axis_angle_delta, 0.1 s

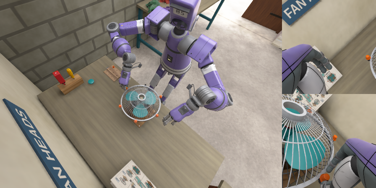R 448 -73 198, 0 2 -100, 90 43 1, 11, tips 15 29 124, 15 65 126, 6 44 69, -10 41 62. L 478 320 359, 10 -3 -99, -96 25 -10, 64, tips 15 -7 124, 24 -86 125, 7 -87 125, -10 -40 66. Base. Camera 806 340 1040, -41 -30 -86, -70 71 8

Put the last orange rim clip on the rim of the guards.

right position: -0.2 -1.1 1.8; rotation: 0.00 -0.01 1.00 4.1; gripper: 1.3; thumb: 0.0 -0.1 0.0; index: 0.0 0.1 0.0; middle: -0.1 0.1 0.2; ring: 0.0 0.0 0.2
left position: 0.0 0.0 0.0; gripper: 6.5; thumb: 0.0 0.0 0.0; index: 0.0 0.0 0.0; middle: 0.0 0.0 0.0; ring: 0.0 0.0 0.0
